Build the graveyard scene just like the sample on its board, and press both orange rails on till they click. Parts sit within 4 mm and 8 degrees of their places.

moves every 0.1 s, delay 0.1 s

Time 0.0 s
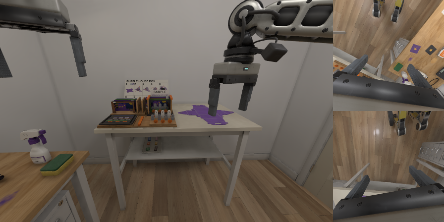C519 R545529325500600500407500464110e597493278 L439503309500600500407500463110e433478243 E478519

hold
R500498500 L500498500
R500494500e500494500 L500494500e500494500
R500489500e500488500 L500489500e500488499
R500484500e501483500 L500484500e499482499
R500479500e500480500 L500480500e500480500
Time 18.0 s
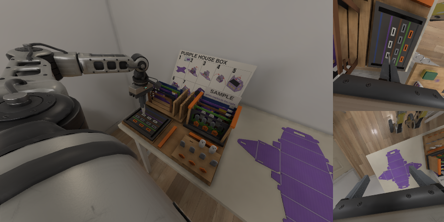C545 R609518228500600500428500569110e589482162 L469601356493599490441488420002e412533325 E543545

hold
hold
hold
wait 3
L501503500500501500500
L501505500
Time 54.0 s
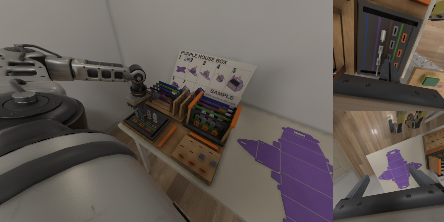C545 R609518228500600500428500569110e588482162 L468607348497600495440494420002e408532321 E543545

hold
L500500500
hold
L500500500500500500512
hold
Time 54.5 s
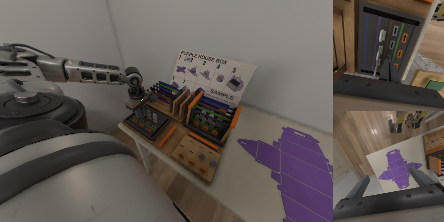C545 R609518228500600500428500569110e588482162 L468608347500600499440499420002e406531319 E543545

hold
hold
L500499500
L500493500
L501486499
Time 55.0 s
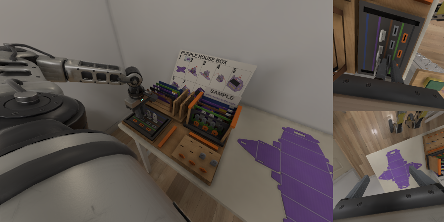C545 R609518228500600500428500569110e588482162 L468608347500600499440499420014e406531319 E543545

L506480495
L514478490
L526486481
L536495473
L541500470
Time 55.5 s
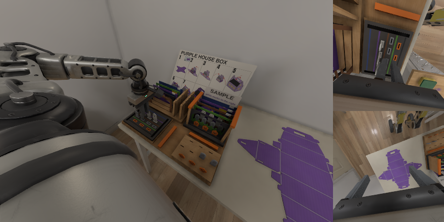C545 R609518228500600500428500569110e588482162 L476599341500600499440499420014e407531320 E543545

L542501468e531508527
L543501467e538506528
L543501468
L543501468
L543501467500499499500
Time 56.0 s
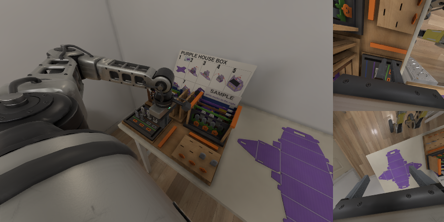C545 R609518228500600500428500569110e588482162 L500599323499600500440499420014e426536334 E543545

L543501467
L543501468
L543501468e562506506
L543501468e561504501
L539502471
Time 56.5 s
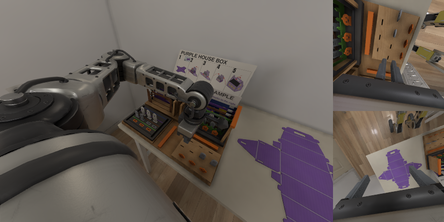C545 R609518228500600500428500569110e588482162 L523600305500600500441500419014e458541342 E543545

L533504475
L521507483
L511509491
L504506497
hold
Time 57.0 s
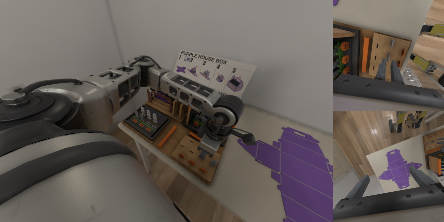C545 R609518228500600500428500569110e588482162 L536603295500600500441500419014e479544339 E543545

hold
L500506500
L500513500
L500515500
L500513500
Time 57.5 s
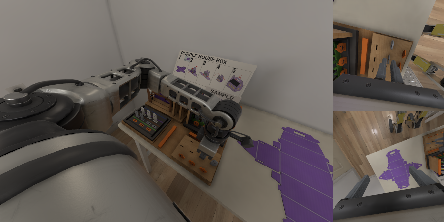C545 R609518228500600500428500569110e588482162 L536607295500600500441500419014e479546339 E543545

L500508500
L500503500
hold
L500500500500500500486
hold
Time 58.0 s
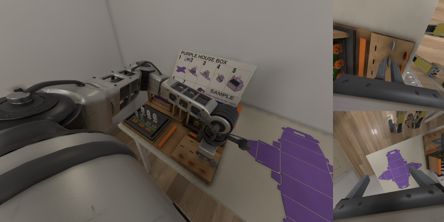C545 R609518228500600500428500569110e588482162 L536610295500600500441500419014e479548339 E543545

hold
hold
L500499500
L500494500
L500487500
L499480501
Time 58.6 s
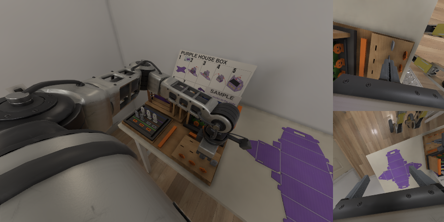C545 R609518228500600500428500569110e588482162 L536608295500600500441500419002e479547339 E543545

L496477503
L486482511499500501500
L475490520
L466497527498500501500
L460500530498500502500
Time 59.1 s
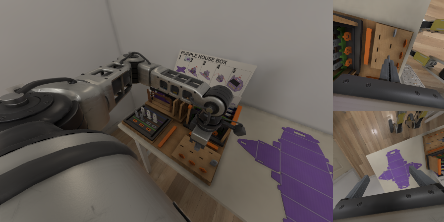C545 R609518228500600500428500569110e588482162 L528599301499600499441499420002e471542341 E543545

L457501532498500502500
L457501532498500502500
L458501532498500502500
L458501532498501502500
L458500533498500502500
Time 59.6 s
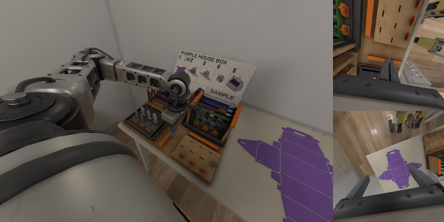C545 R609518228500600500428500569110e588482162 L505599319497600494441493420002e440539339 E543545

L458500533498500502500
L458501532
L460501531499500502500
L466504526498500502500
L474508520
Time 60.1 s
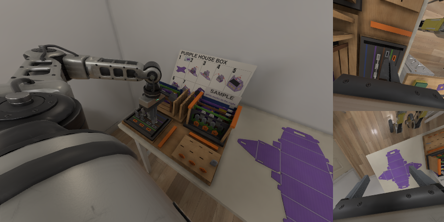C545 R609518228500600500428500569110e588482162 L483600337494599491441489420002e417534329 E543545

L485511512
L494512505
L499508501
hold
hold
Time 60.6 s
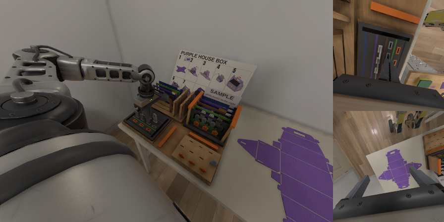C545 R609518228500600500428500569110e588482162 L477605341493599490441488420002e413534326 E543545

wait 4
L501503500
L501505500
L501504501499500501500
hold
L501501502
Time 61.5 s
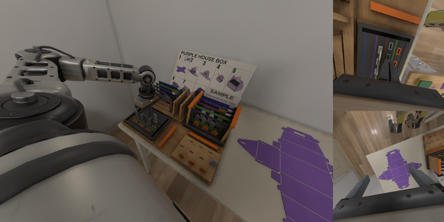C545 R609518228500600500428500569110e588482162 L477606341492599489441487420002e414534327 E543545

L502501503501500499500
L501502501
L500503500503500498500
L499505498507500495500
L498506497509500493500
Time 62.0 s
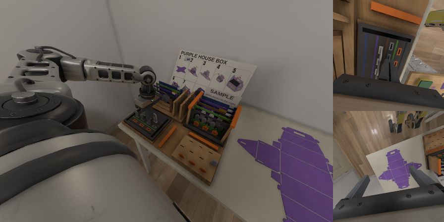C545 R609518228500600500428500569110e588482162 L477606341493599490441488420002e414534326 E543545

L498504498506500495500
hold
L500500500
hold
L500500500500500500512
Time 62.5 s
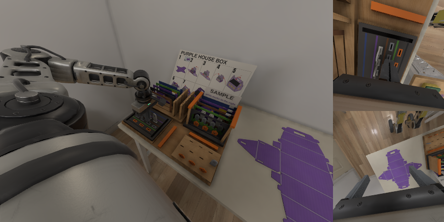C545 R609518228500600500428500569110e588482162 L477608340500600499440499420002e410533323 E543545

hold
hold
hold
L500499500
L500493500
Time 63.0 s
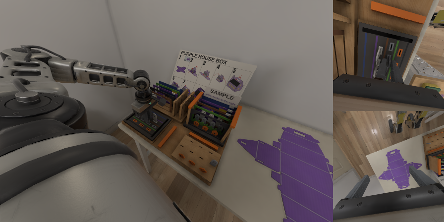C545 R609518228500600500428500569110e588482162 L477608341500600499440499420014e410533323 E543545

L501486499
L506480495
L514478490
L526486481
L536495473
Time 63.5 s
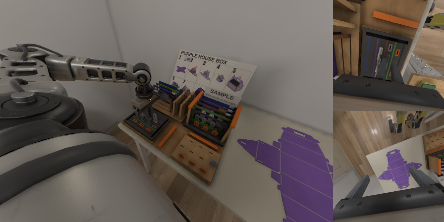C545 R609518228500600500428500569110e588482162 L480600338500600499440499420014e410532323 E543545

L541500469e537507527
L543501468
L543501468
L543502467500500500500
L543501467
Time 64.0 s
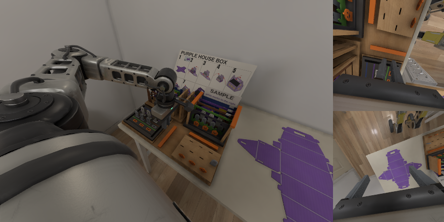C545 R609518228500600500428500569110e588482162 L501599322500600499440499420014e431537337 E543545

L543501467
L543501467e560507507
L543501467e560504502
L544501468
L543501468
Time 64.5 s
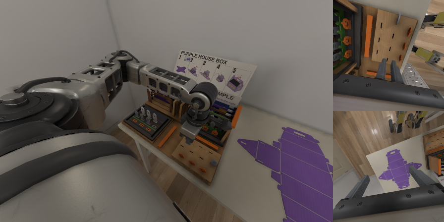C545 R609518228500600500428500569110e588482162 L525600303499600500440499420014e464542342 E543545

L539502470
L533504474500500499500
L522507483
L511509492
L504506498
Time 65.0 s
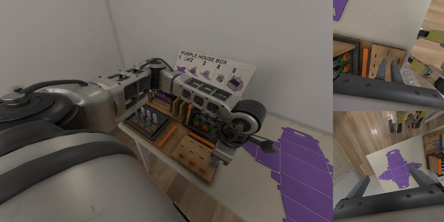C545 R609518228500600500428500569110e588482162 L544602289499600500440500420014e489545336 E543545

hold
hold
L500506500
L500512500
L500515500
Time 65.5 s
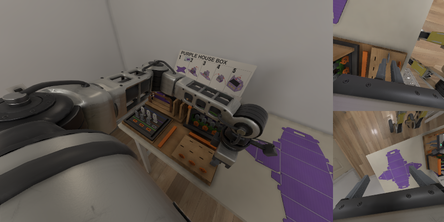C545 R609518228500600500428500569110e588482162 L545604288500600500440500420014e490547335 E543545

L500514500
L500509500
hold
hold
L499499500500500500486
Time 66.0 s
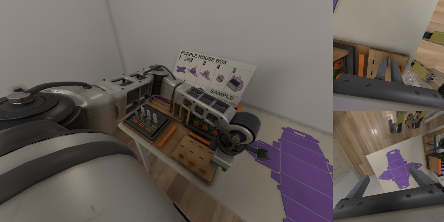C545 R609518228500600500428500569110e588482162 L545610288500600500440500420014e490549334 E543545

hold
L500500500
hold
L500499500
L500493500
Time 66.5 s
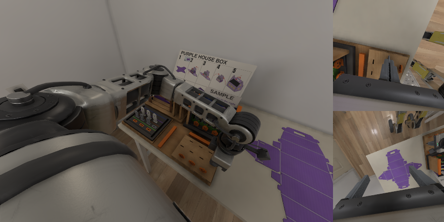C545 R609518228500600500428500569110e588482162 L545610288500600500440500420002e490549334 E543545

L500487500
L499480501
L496477503
L485483512500500501500
L473491520499500501500
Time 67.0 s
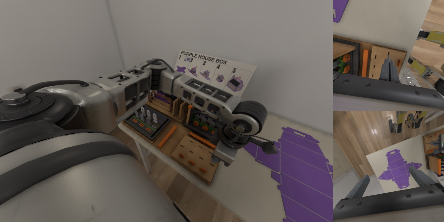C545 R609518228500600500428500569110e588482162 L543601289500600500440500420002e489545336 E543545

L464497528498500501500
L459499532498500502500
L458500533498500502500
L457501532498500502500
L457501533498500502500
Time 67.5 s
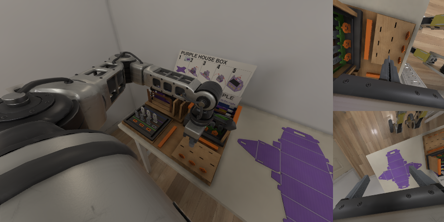C545 R609518228500600500428500569110e588482162 L523599306498600496440496420002e464542342 E543545

L457501533498500502500
L457501533498500502500
L457501533498500502500
L458500533498500502500
L459501532498500502500
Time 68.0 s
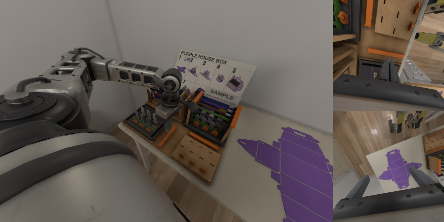C545 R609518228500600500428500569110e588482162 L499600324495600492441490420002e433538337 E543545

L465504527499500502500
L473507520499500502500
L485511512
L494513505
L499508501
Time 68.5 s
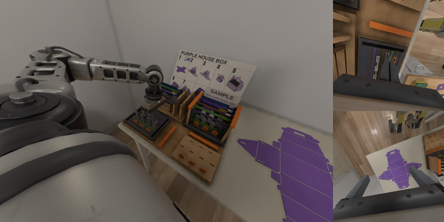C545 R609518228500600500428500569110e588482162 L485604335492599490441487420002e419536330 E543545

L500502500
L500500500
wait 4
L501503500
L501505500
L501504501
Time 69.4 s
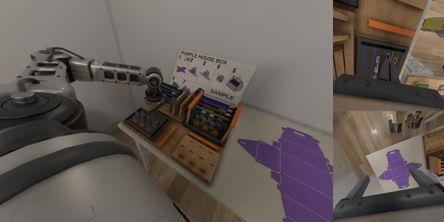C545 R609518228500600500428500569110e588482162 L485605335492599490441487420002e419536330 E543545

L501502502
L502501503
L502501503
L501502501501500499500
L500503500503500497500
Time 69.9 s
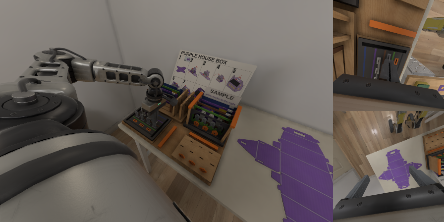C545 R609518228500600500428500569110e588482162 L485606336492599489441486421002e420537330 E543545

L499505499507500495500
L498506497509500494500
L498504498506500495500
hold
L500500500
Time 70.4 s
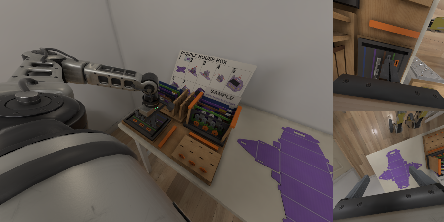C545 R609518228500600500428500569110e588482162 L484608335500600499440499420002e415535327 E543545

hold
L500500500500500500512
hold
hold
hold
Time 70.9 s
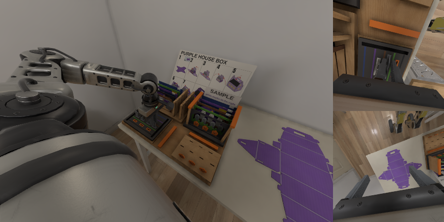C545 R609518228500600500428500569110e588482162 L484608335500600499440499420014e415535327 E543545

L500499500
L500493500
L501486499
L505481494
L511480487
L520488476
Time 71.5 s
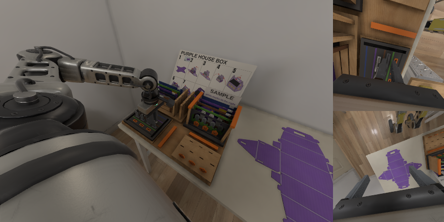C545 R609518228500600500428500569110e588482162 L485603334500600499440499420014e415534327 E543545

L527499466e528504519
L532505460e537509522
L534505459e546513522
L534506458e551515520
L533505459e556514516
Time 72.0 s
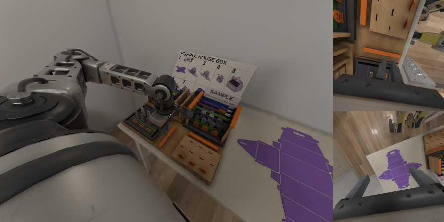C545 R609518228500600500428500569110e588482162 L500602315500600499440499420014e431539336 E543545

L530506462
L526507468
L517509479
L508510489
L503507496
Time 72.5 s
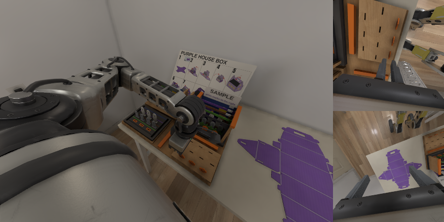C545 R609518228500600500428500569110e588482162 L514605297500600500440499420014e457546341 E543545

hold
hold
hold
L500506500
L500512500501500500500
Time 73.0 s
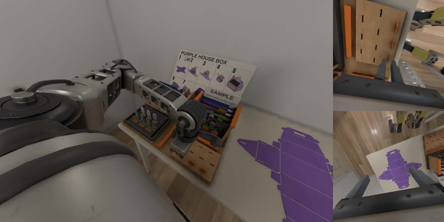C545 R609518228500600500428500569110e588482162 L515607296500600499440499420014e459547341 E543545

L500514500
L500513500
L500508500
L500503500
hold
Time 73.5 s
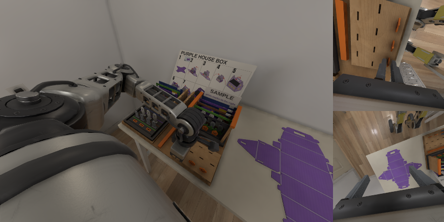C545 R609518228500600500428500569110e588482162 L515613296500600500440500420014e459551340 E543545

L500500500500500500486
hold
hold
hold
L500499500
L500493500
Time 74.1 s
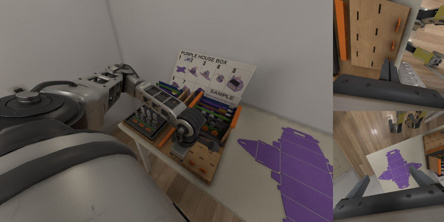C545 R609518228500600500428500569110e588482162 L515613296500600500440500420002e459551340 E543545

L500487500
L499480501
L496477503
L486483512499500500500
L475491521498500501500
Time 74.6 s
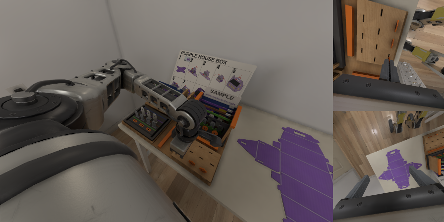C545 R609518228500600500428500569110e588482162 L515605297500600500440500420002e458547341 E543545

L467497528498500501500
L461500533498500502500
L459501534498500502500
L459500534498500502500
L459500535498500502500
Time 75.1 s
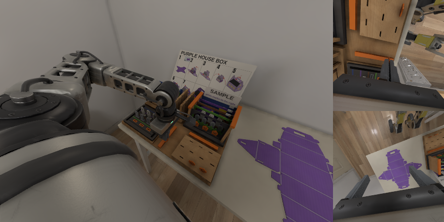C545 R609518228500600500428500569110e588482162 L497603312498600496440496420002e429539335 E543545

L459501535
L459501535499500502500
L460501534498500502500
L460501535498501502500
L461501534498501502500
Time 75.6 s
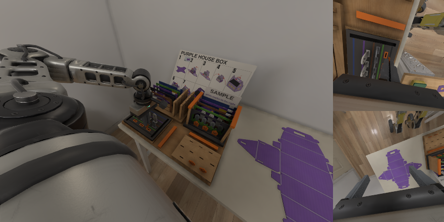C545 R609518228500600500428500569110e588482162 L474603331495600492441491420002e408532321 E543545

L467504528e489497489
L475507520499500501500e494501494
L486510512
L494512505
L499509501
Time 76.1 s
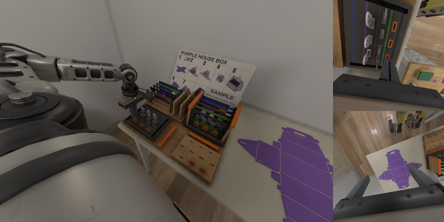C545 R609518228500600500428500569110e588482162 L459606345493599490441488420002e403530315 E543545

hold
hold
hold
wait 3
L500503500
L500505500
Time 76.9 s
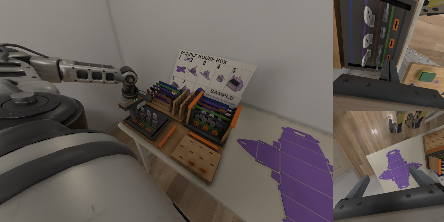C545 R609518228500600500428500569110e588482162 L458608345493599490440488421002e403530316 E543545

L501503500499499501500
L501501501
L501501502500500500500
L502501502
L501501501501500499500
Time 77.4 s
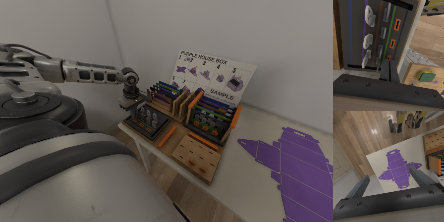C545 R609518228500600500428500569110e588482162 L459610346492599489441486420002e404531317 E543545

L501502501503500498500
L499505499507500495500
L498506498509500493500
L499504499506500495500
hold
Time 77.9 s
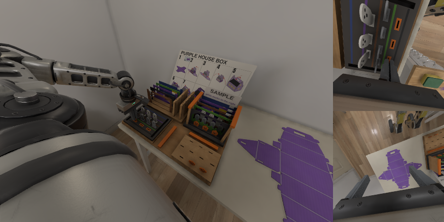C545 R609518228500600500428500569110e588482162 L458611345499600498441498420002e401529313 E543545

hold
hold
L500500500500500500512
hold
hold
hold
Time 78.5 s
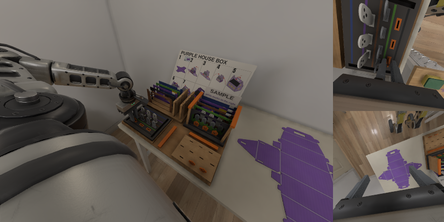C545 R609518228500600500428500569110e588482162 L458612345499600499441499420014e401529313 E543545

L500499500
L500493500
L501486499
L506480494
L514479488
